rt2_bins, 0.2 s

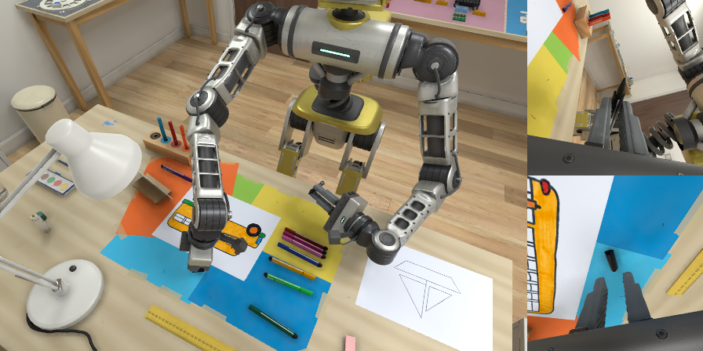R 602 -141 54, 15 -27 -95, 86 50 0, 21. L 327 66 130, -44 -90 -5, -47 18 86, 11. Base. Camera 840 168 777, -59 -29 -75, -44 90 -1

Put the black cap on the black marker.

0 127 128 114 128 128 128 207 128 128 128 128 128 128 255 128 128 128
